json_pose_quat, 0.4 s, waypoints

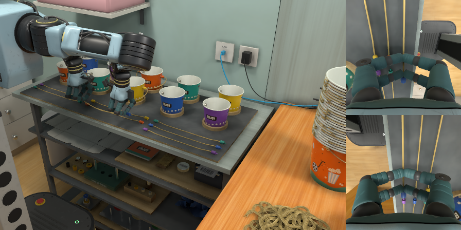R 318 -278 49, 0 9 -100, 100 0 0, 0, tips 19 -4 111, 19 7 111, -19 7 110, -19 -7 110. L 318 -67 49, 0 -9 -100, -100 0 0, 0, tips 19 4 110, 19 -7 111, -19 -7 110, -19 7 110. Base. Camera -575 -1040 707, 75 44 -50, 51 -86 1
{"right": {"position": [0.318, -0.278, 0.049], "rotation": [0.033, -0.707, -0.705, -0.031], "gripper": 0.000, "thumb": [0.019, -0.004, 0.111], "index": [0.019, 0.007, 0.111], "middle": [-0.019, 0.007, 0.110], "ring": [-0.019, -0.007, 0.110]}, "left": {"position": [0.318, -0.067, 0.049], "rotation": [0.033, 0.708, -0.705, 0.031], "gripper": 0.000, "thumb": [0.019, 0.004, 0.110], "index": [0.019, -0.007, 0.111], "middle": [-0.019, -0.007, 0.110], "ring": [-0.019, 0.007, 0.110]}, "base": [0.000, 0.000, 0.000]}

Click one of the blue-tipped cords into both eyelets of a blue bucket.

{"right": {"thumb": [0.019, 0.001, 0.107], "index": [0.019, -0.001, 0.106], "middle": [-0.019, 0.002, 0.106], "ring": [-0.019, -0.002, 0.106]}, "left": {"position": [0.318, -0.066, 0.049], "thumb": [0.019, 0.000, 0.107], "index": [0.019, 0.000, 0.106], "middle": [-0.019, -0.002, 0.106], "ring": [-0.019, 0.003, 0.107]}, "base": [0.000, 0.016, 0.000]}
